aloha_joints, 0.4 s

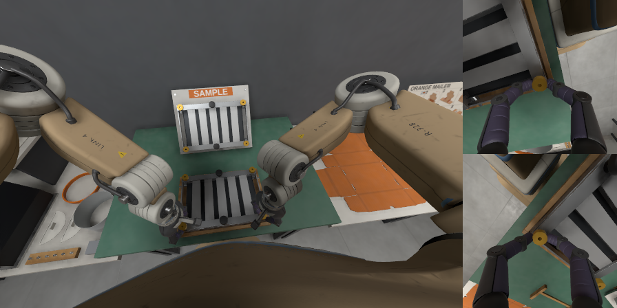R joints 84 10 -114 127 -73 -20 166, 215 -140 54, -1 0 -100, 78 63 0, 19, tips 0 -18 145, 0 18 146. L joints 99 -1 -133 127 -49 -17 -168, 217 137 53, 0 0 -100, -96 28 0, 19, tips 0 18 146, 0 -18 146. Torso joints 610. Base. Camera 89 -10 610, 58 -8 -81, -14 -99 0
[1.727, -0.017, -2.314, 2.220, -0.860, -0.292, -2.926, 0.15, 0.000, 0.018, 0.146, 0.000, -0.018, 0.146, 1.469, 0.170, -1.996, 2.213, -1.265, -0.343, 2.899, 0.15, 0.000, -0.018, 0.145, 0.000, 0.018, 0.146, 0.610, 0.000, 0.000, 0.000]

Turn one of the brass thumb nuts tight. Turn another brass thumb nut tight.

[1.729, -0.012, -2.310, 2.222, -0.864, -0.288, -2.898, 0.16, 0.000, 0.020, 0.146, 0.000, -0.020, 0.146, 1.473, 0.164, -1.997, 2.220, -1.270, -0.348, 2.884, 0.17, 0.000, -0.020, 0.145, 0.000, 0.020, 0.146, 0.610, 0.000, 0.000, -0.001]
